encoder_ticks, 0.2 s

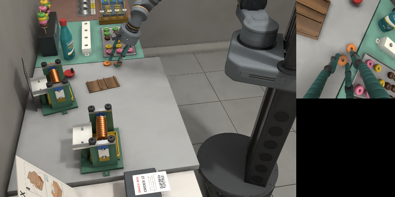R joints 71 -86 67 69 -11 21 93, 686 -7 22, 43 8 -90, 88 17 43, 42. Torso joints 709. Base. Camera 139 1141 821, 24 -73 -64, -95 -31 0
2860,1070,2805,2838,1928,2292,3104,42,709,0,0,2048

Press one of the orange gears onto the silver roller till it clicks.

2861,1070,2792,2844,1937,2299,3092,36,709,0,0,2048
